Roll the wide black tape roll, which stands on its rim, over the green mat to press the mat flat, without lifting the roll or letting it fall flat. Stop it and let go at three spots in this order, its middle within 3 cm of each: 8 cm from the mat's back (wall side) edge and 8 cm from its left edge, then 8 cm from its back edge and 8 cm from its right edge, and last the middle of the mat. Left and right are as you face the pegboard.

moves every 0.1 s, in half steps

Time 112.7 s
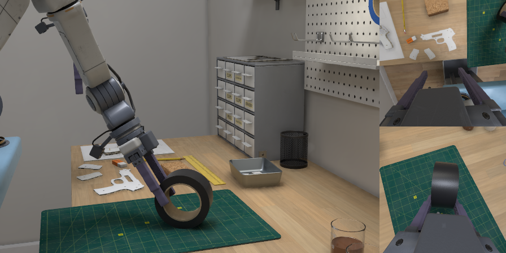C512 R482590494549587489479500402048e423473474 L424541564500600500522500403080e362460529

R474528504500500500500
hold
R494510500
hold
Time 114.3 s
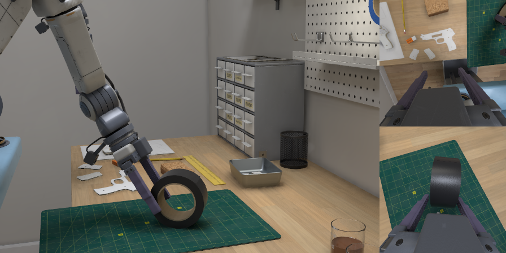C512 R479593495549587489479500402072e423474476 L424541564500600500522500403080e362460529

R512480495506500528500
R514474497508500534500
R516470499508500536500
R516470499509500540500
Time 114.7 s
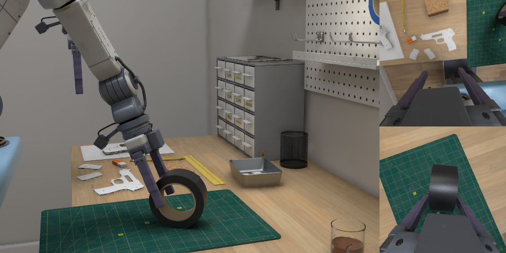C512 R481590494535593492478499402072e425472470 L424541563500600500522500403080e362460529

R518466499511500543500
R520462499511500551500
R522460499513498551500
R520464501513498547500
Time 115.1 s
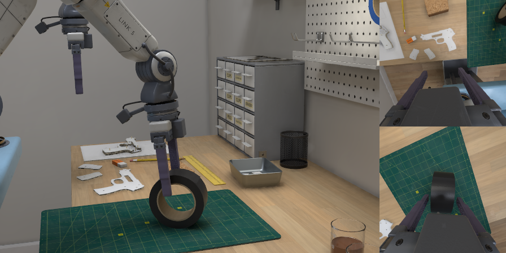C512 R485583493506600497478499402072e431474466 L424541563500600500522500403080e362460529

R514474501510498533500
hold
hold
hold
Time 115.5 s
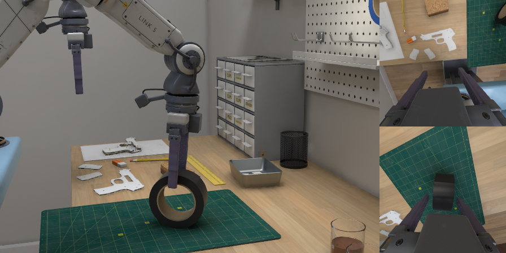C512 R487580493491600502479500402072e437477465 L424541563500600500522500403080e362460529

hold
R500500500500500500475
hold
hold
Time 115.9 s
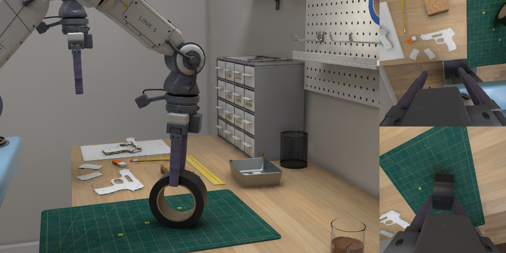C512 R487580493491600502479500402048e437477465 L424541563500600500522500403080e362460529

R502498500500500500497
hold
hold
R498500500500500498500
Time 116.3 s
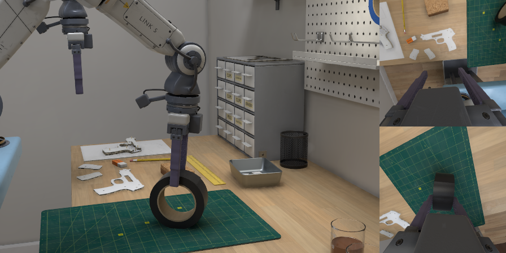C512 R487580493491600502479500402048e437477465 L424541563500600500522500403080e362460529

R490504501497500488500
R480508503495500478500
R470512504492498466500
R462514506492498462500
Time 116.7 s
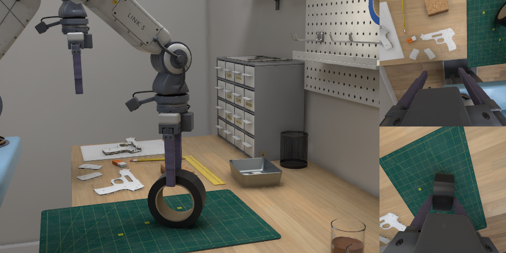C512 R485580494502600499479500402048e431474465 L424541563500600500522500403080e362460529

R450518509489498461500
R441520512492500462500
R435524512494500470500
R439524512497500480500
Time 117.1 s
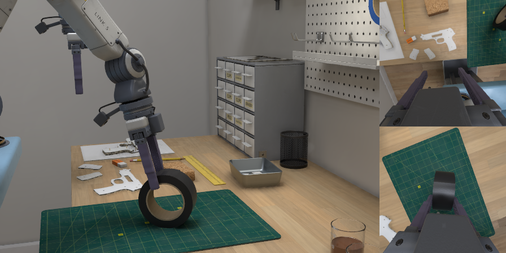C512 R476583496526597495479500402048e420469467 L424541563500600500522500403080e362460529

R448522509
R460520507
R476514504500500500500
R488510501500500500509
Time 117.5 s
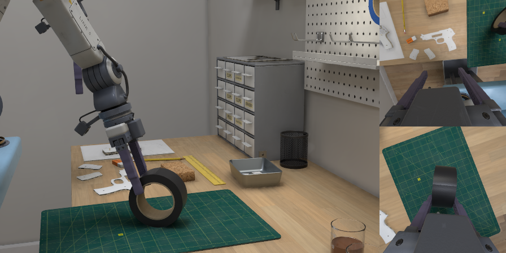C512 R469585497530595494479500402048e416468468 L424541563500600500522500403080e362460529

R496506500500500502507
hold
hold
hold
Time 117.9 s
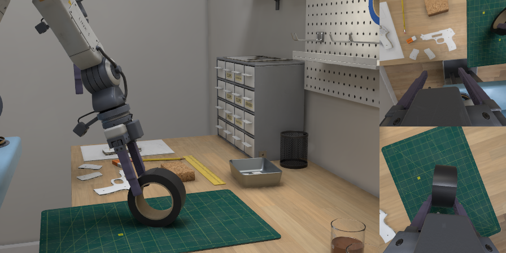C512 R468586497530595494480500402048e416468469 L424541563500600500522500403080e362460529

R500502498500500500500
hold
hold
hold
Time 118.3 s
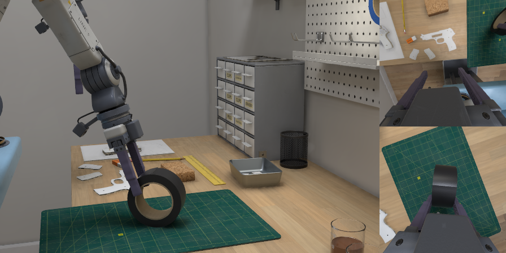C512 R468586497530595494480500402048e416468469 L424541564500600500522500403080e362460529

R502502498500500500532
hold
hold
hold
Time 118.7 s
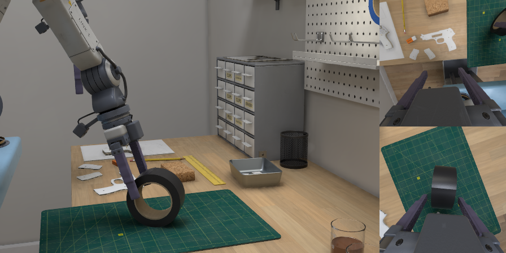C512 R468586497530595494480500402080e416468469 L424541563500600500522500403080e362460529

R498496502500500502500
R492476503500500504500
R486452503501500508500
R478422505503500510500
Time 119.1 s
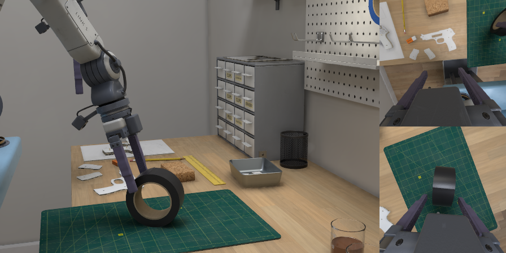C512 R467581497527596494480500402080e415467467 L424541563500600500522500403080e362460529

R472402506503500514500
R472390506503500516500
R474386506503500518500
R482396505503500516500
